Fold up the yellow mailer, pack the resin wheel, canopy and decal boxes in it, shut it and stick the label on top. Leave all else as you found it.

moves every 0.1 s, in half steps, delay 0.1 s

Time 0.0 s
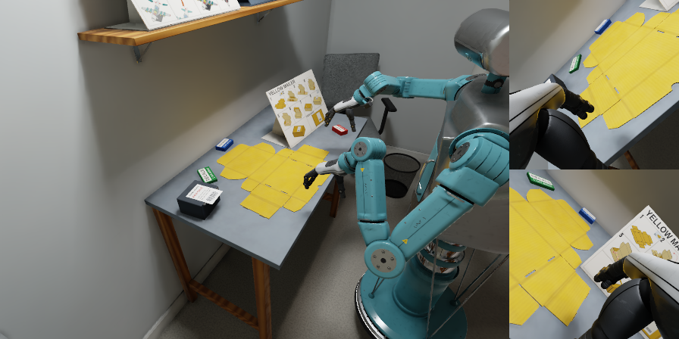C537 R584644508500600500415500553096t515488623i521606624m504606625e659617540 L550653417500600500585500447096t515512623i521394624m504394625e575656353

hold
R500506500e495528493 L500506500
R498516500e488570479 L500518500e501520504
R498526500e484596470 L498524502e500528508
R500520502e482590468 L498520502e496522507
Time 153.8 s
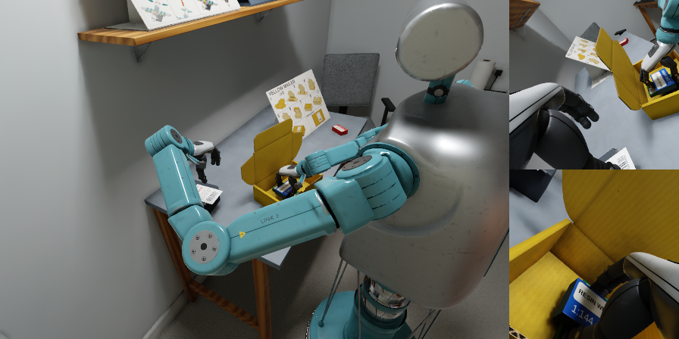C537 R521678447494599508436489576050t515514625i520579626m505580625e602638463 L458626414507598516464518408063t515492625i521414625m504415625e474608327

Rt499499500i500501500m500501500
Rt500499500i500502500m500502500
Rt500498500i500502500m500502500
Rt500493500i500505500m500505500
hold
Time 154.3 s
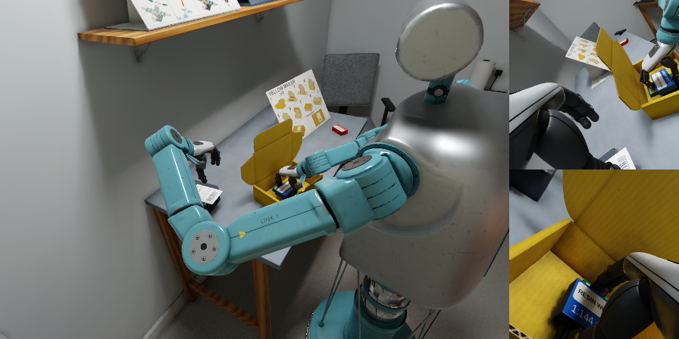C537 R521678447494599508436490576056t515513625i521582626m505584625e602638463 L458626414507598516464518408063t515492625i521414625m504415625e474608327

Rt500493499m500502500
Rm499499500
hold
Rt500498500
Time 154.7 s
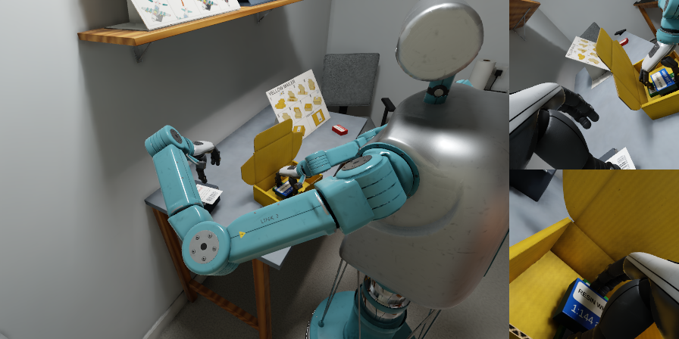C537 R521678447494599508436490576065t515507624i521586626m504587625e602638463 L458626414507598516464518408063t515492625i521414625m504415625e474608327

hold
Rt500499500
Rt500500501
R500494500
R502466498t500501500
R505432495t500502500
R506416493
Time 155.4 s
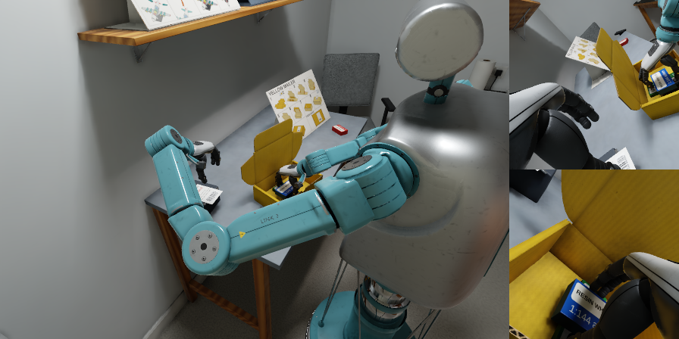C537 R521675447494599508436490576065t515506625i521586626m504586625e602638464 L458626414507598516464518408063t515492625i521414625m504415625e474608327

R513420498498502500500t500497500i501504500m500504501e485476515
R547448532490510498500t500491500i501510500m500510501e526486532
R583480566482516496500t500486500i500514500m500514500e576498546
R599496585480520496500t500484498i500512499m500516499e604500550
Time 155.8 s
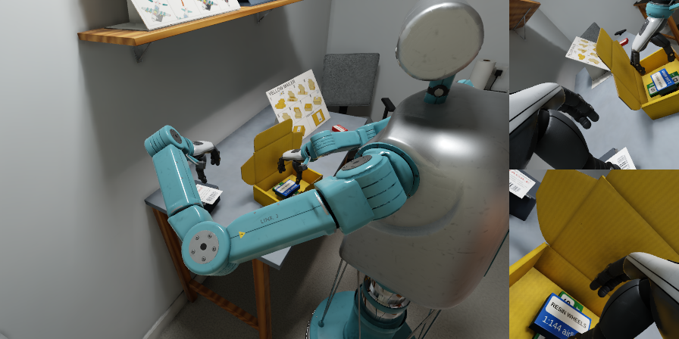C537 R526660449494600505438492578072t515504625i521591626m504591626e602634468 L458626414507598517464518408063t515492625i521414625m504415625e474608327

R598498591480520496500i500509498e609490546
R593500596481520494500e610480541
R588502599481518492500e605472534
R581502604485516493500e598464528
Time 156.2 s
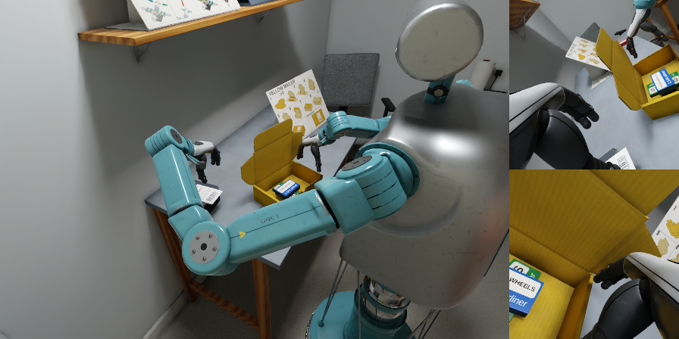C537 R547659468497600491450506587096t515488623i521605624m504606625e625632478 L458626414507598517464518408063t515492625i521414625m504415625e474608327

R576504609487516493500e589458522
R571506612489514492500e580456518
R567506613493510493500
R565508615497508493500
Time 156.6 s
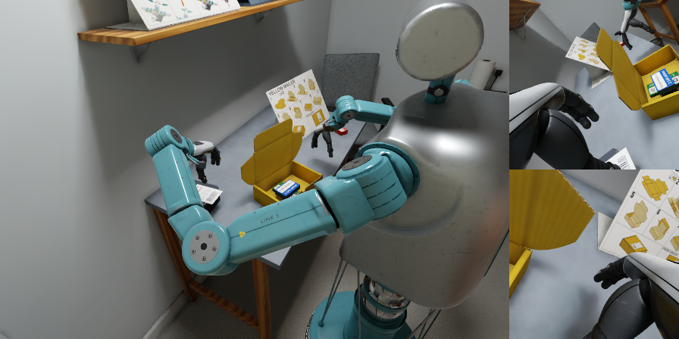C537 R566660493501598480462519591096t515488623i521605624m504606625e649621484 L458626414507598517464518408063t515492625i521414625m504415625e474608327

R562508617500506492500
R558508616504504493500
R556510615507502493500
R556510617510500492500
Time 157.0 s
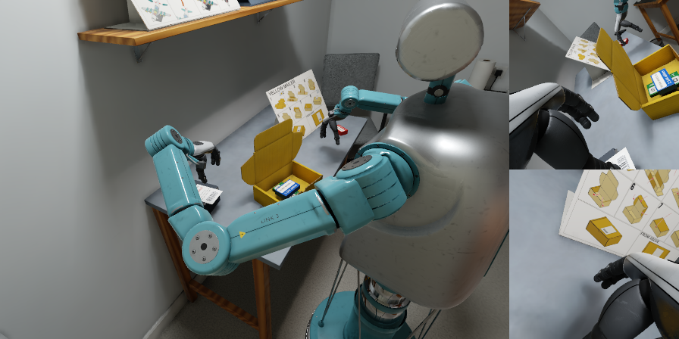C537 R577662515505598479466521592096t515488623i521605624m504606625e654616485 L458626414507598517464518408063t515492625i521414625m504415625e474608327

R556510617514498493500
R554512615516494493500
R554510615518494493500
R555510613520492494500
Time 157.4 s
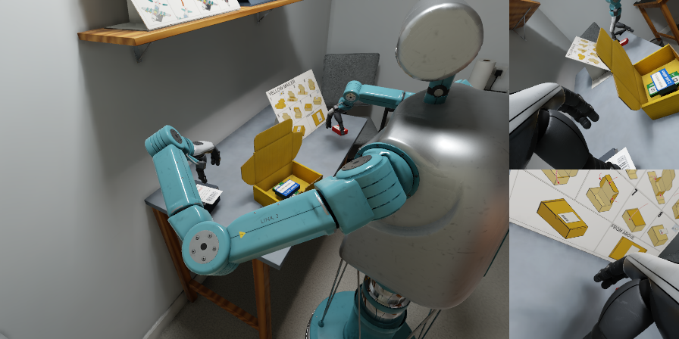C537 R590664541510599488465515593096t515488623i521605624m504606625e656613486 L458626414506598517464518408063t515492625i521414625m504415625e474608327

R553512611522490494500
R547512593522492494500e484494507
R536508573519494496500
R519504538513496496500
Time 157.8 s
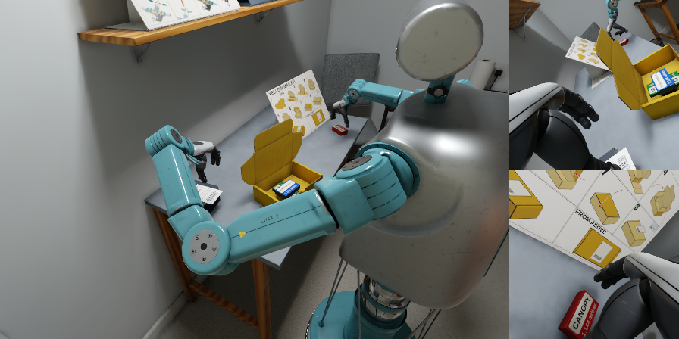C537 R601666565515599502461504592096t515488623i521605624m504606625e652612487 L458626414506598516464518408063t515492625i521414625m504415625e474608327

R504502511
hold
R498502500
hold
